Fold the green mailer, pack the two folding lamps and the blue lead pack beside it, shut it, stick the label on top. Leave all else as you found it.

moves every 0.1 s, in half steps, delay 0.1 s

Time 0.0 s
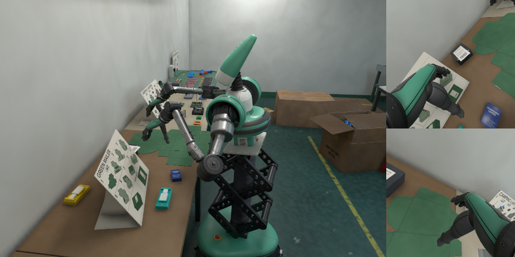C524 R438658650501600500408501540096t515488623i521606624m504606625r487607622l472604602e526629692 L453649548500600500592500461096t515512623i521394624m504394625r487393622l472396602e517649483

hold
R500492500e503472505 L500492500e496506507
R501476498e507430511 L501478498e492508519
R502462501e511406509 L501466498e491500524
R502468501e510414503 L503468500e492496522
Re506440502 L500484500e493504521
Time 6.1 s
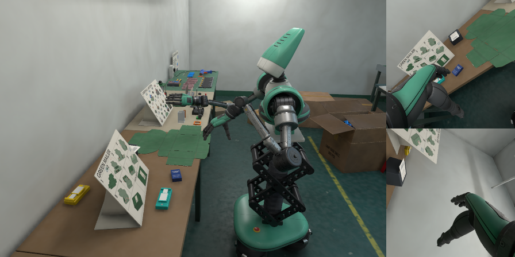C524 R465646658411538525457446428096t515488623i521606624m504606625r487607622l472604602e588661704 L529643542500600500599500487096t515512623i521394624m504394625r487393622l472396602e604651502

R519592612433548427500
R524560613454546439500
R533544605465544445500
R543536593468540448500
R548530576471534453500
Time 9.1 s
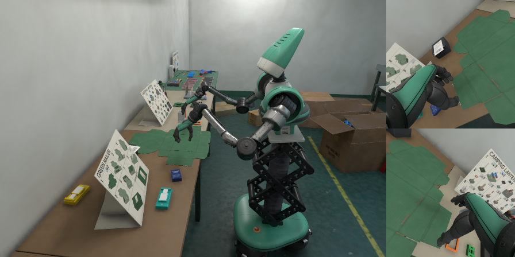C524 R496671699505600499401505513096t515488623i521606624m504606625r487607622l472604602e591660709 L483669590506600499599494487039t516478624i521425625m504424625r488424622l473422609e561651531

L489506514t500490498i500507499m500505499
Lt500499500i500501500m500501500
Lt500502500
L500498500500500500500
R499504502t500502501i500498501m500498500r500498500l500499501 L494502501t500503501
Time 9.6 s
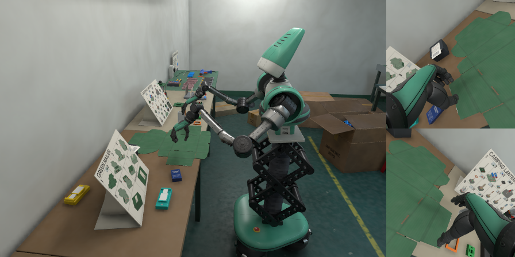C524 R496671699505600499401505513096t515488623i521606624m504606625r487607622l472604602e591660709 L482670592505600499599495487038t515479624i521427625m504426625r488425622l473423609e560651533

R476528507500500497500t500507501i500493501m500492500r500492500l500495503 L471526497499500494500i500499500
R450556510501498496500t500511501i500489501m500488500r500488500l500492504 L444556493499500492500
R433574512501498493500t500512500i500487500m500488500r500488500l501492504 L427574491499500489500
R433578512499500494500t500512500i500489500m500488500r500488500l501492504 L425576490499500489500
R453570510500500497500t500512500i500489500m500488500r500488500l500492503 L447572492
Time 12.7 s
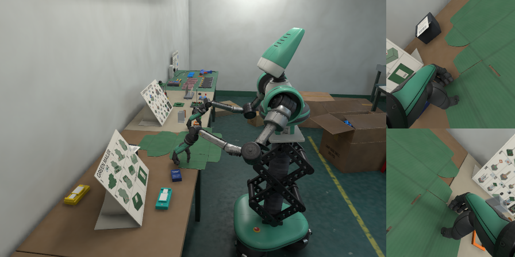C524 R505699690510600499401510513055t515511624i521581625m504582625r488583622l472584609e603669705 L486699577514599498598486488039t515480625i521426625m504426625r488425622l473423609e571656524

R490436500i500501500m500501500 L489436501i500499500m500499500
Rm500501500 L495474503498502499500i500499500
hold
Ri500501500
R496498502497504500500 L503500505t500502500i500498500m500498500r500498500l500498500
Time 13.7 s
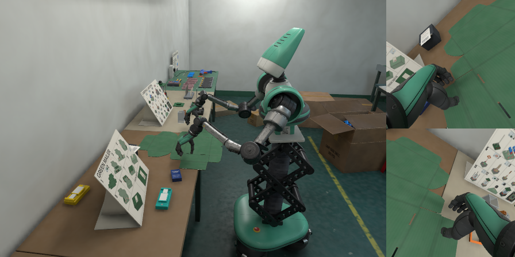C524 R496686690511596476409520537056t515511625i521582625m504582625r488583622l472584609e590665699 L492689592510600499599490487043t515482625i521424625m504424625r488423622l473421609e569659530

R459480512465552492500 L552502600502502507500e494520545
R459480512465552492500 L552502600501500508500e495522550
R459480512465554492500 L554504601501500508500
R461480512465554492500e466474490 L554504601502500507500
R461480512465552492500e470470501 L552504600502502507500
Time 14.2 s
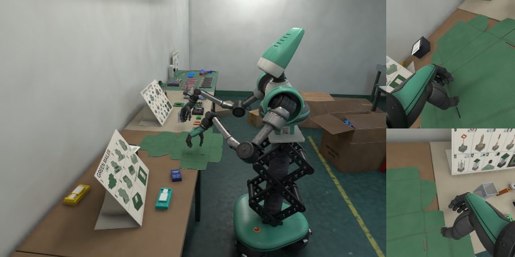C524 R485680693499583444437543565056t515511625i521582625m504582625r488583622l472584609e580659694 L506690619503600500599497487043t515482625i521424625m504424625r488423622l473421609e568664544

R461480512465552492500e472470500 L549506598501502508500
R461482509464552491500e475470502 L545510589
R461482509465552492500e476472501 L529520555500500503500
R461480509465552492500e479472503 L512532520
R462480505465552492500e480472502 L502542501
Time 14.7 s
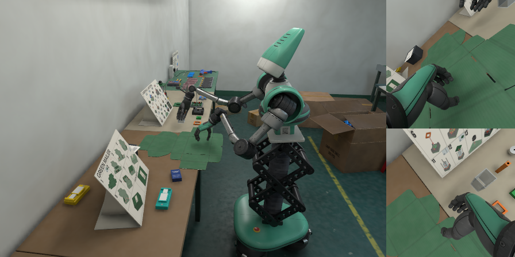C524 R474675695473563427473568568056t515511625i521582625m504582625r488583622l472584609e573651694 L517693639498600500599502486043t515482625i521424625m504424625r488423622l473421609e569667556

R465484505465548492500e483476504 L498540496500500503500
R473504504472528500500e495488509 L503526497503500513500
R482528503478508508500 L507514498504500524500
R486542501483496512500 L508510499504500529500
R487546500483492512500 L507512498503500531500
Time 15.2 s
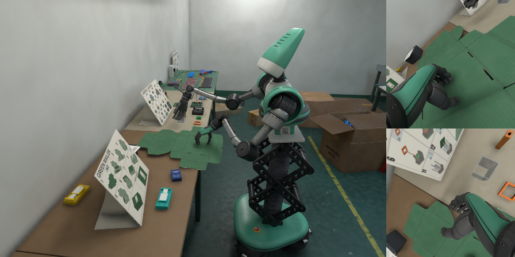C524 R466676696454543422490584553056t515511625i521582625m504582625r488583622l472584609e571648695 L517699639486599502598514486044t515483625i521424625m504424625r488423622l473421609e573670552

R487544500484492513500 L507512498504500529500
R485540496484494513500 L505512497503500528500
R489526473488496508500 L504510498502500517500
R491508448491496505500
R491500436493496502500
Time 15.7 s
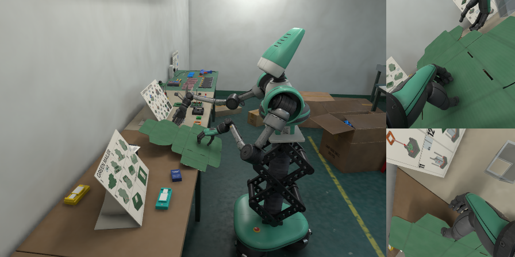C524 R463684692455528415478589540056t515511625i521582625m504582625r488583622l472584609e571649693 L518699639465594505593535487044t514482624i521424625m504424625r488423622l473421609e576671549

R491500433495496503500 Lt501501499
R491500433495498503500
R493500437492498504500 Lt501501500
R493498461
hold
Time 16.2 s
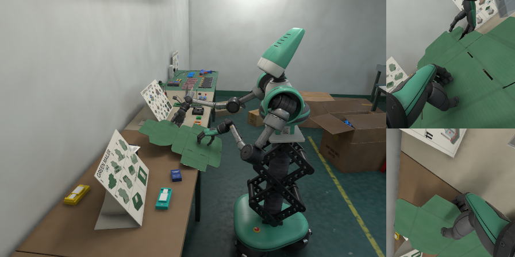C524 R461683675457521412474590534056t515511625i521582625m504582625r488583622l472584609e571652686 L518700639466594506593535487044t515482624i521423625m504424625r488423622l473421609e576671549

R500502500 Lm499500501
hold
L498506499t501499501i500503500m500503500r500503500l500503500
R501500498500498503500 L503492497t501493501i500508500m500508500r500509500l500509500
R504500498499496504500 L505476497t501489500i500512500m500513500r500512500l500512500e491494498
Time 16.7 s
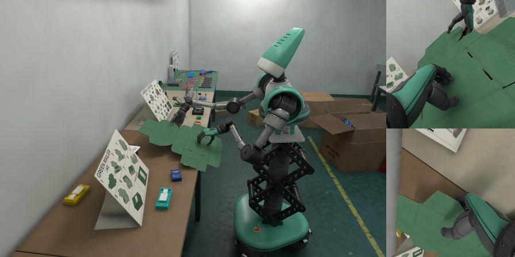C524 R461684674457521412474590534056t515511625i521582625m504582625r488583622l472584609e571652686 L518699639466594505593535486042t514482624i521425625m504425626r488425622l473423609e576671549

R507500498499496507500 L493470496498500496500t500488500i500512500m500512500r500511500l500511500
R507496498499496507500 L475476495498500490500t500494498i500503499m500502499r500506500l500505500
R507498498499496507500 L465484495499500486500t501482495i500509497m500504498r500503500l500503500
R507498498499496507500 L463484495498500483500t500498500i500502500m500502500
R507500498499496507500 L461484494498500483500t500497500i500502500m500502500r500501500
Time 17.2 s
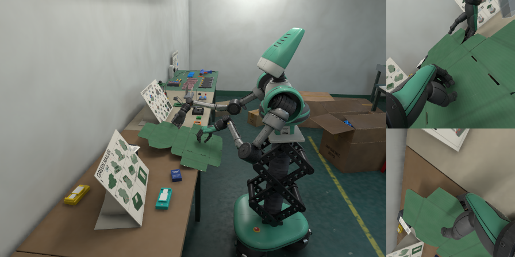C524 R462683674459518411468589533056t515511625i521582625m504582625r488583622l472584609e573655686 L513694637473596504595527486009t515463622i521440624m504437624r488437622l472435609e572668550

R505498497499496507500e510508510 L464488494497500485500t501490496i499507498m501505498
R505498497498496506500 L473500496497500485500t500502500i500499500m501500500
R506498499499498507500e510508513 L480512499499500486500t501496499i500502500m500502500
R507498498499498507500 L487524500499500486500t499509504i500495502m500498502
R507500498499496507500e511508512 L492530501497500485500t500501501i500499500m500499500
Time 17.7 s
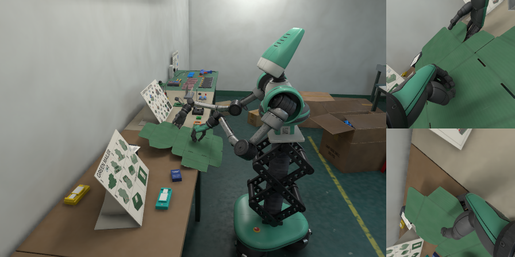C524 R464683673461515409461587531056t515511625i521582625m504582625r488583622l472584609e576657688 L506695637487599502598513486005t516461622i521442624m504440624r488438622l472436609e568666553

R507498498498496506500 L494532501498500483500t499506502i500497501m500499501
R506498499499496504500 L494532501499500486500
R504498498e506504508 L497526500498500490500i500497502m499499501
R501498498500498503500i501498500 Li501496502
Ri501497500 Lt500503501m500498501
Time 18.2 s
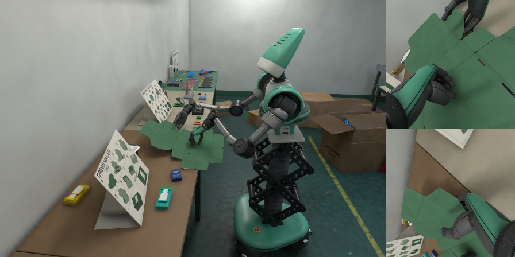C524 R466683672463513408457585529058t515511625i521584625m504583625r488583622l472584609e578659690 L505699637498600500599502486010t515466624i520441625m504440625r488438622l472436609e567666556

Lt501503501i501495501m500498501
Ri500497500m500498500 Lt501503501i501494501
Ri500496500 L503514497t501504501m500497501
L501512498
Li500495502
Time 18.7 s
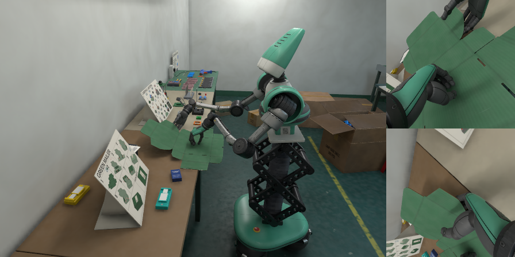C524 R465683673463512408456585529056t515511625i521583625m504582625r488583622l472584609e578659690 L505699637498600500599502486011t515466624i521440625m504439625r488438622l472436609e567666556

Lt501505501
Li500494502
Ri500497500 Lt501504501
R501496498500500503500 Li500493502
R518486494503494515500e525520513
R537476487506486531500e546534520 Li500492502
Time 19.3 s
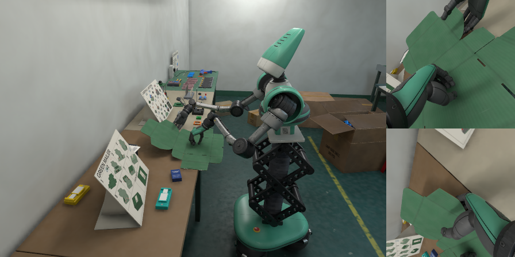C524 R467682672464512408452583529056t515511625i521583625m504582625r488583622l472584609e580660691 L505699637498600501599502486014t515468624i521441625m504438625r488438622l472436609e567666556

R548472483508480538500m500499499e554540513 Lt501503501
R551472482509480539500e553538505
R552476484512482541500e557540503 Li500491502
R554480488516486544500
R557484490517488545500
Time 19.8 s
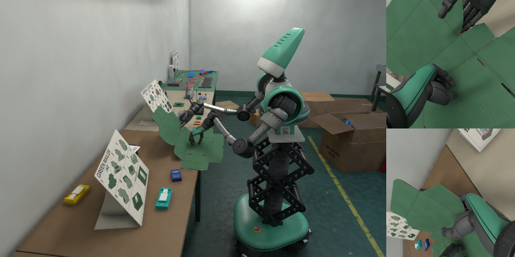C524 R480675668474511404422557527056t515511625i521582625m504582625r488583622l472584609e594670693 L505699637498600500599502486016t515468624i521437626m504437626r488438622l472436609e567666556

R559484492517490545500m500499500 L503512497m500501499
R562488491518492544500 Li501495500m500502499
R562490491520492545500i499498500 L503512497500500503500i501496500
R564498491522490549500m500499501 L508512496502498520500t500503501
R567506491522488552500 L514512496504498542500i500501500e528516463
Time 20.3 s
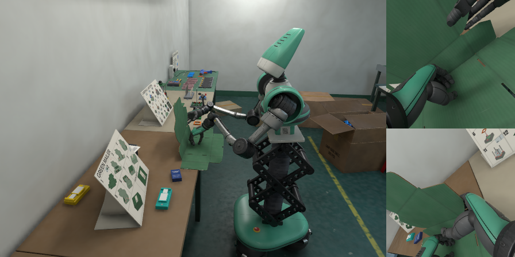C524 R496672666476519405405515527056t515511625i521581625m504582625r488583622l472584609e612678692 L505699637493600502599507486017t516468624i522433626m504439625r488438622l472436609e568667555

R572514492520488551500i500499500 L518514494505500553500i500505499e536518457
R570520493519488549500i501500500e565510487 L518518494507500555500e539518462
R565528494520488548500e559506494 L515520494507498555500i500504499e539518472
R558536496520488545500i500501500e549504494 L511522496505498556500
R551538498519488537500i500502500r500497499e539502496 L508522496504500555500t499507501
